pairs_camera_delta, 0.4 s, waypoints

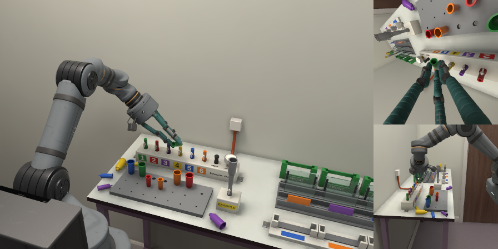R -40 60 1247, 67 68 30, -73 67 9, 20. Base. Camera 1641, 2 -87 -50

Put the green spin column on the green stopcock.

position x=-50 y=-24 z=+26 rotation rx=-31.2 ry=-30.5 rz=-16.1 grip=-12
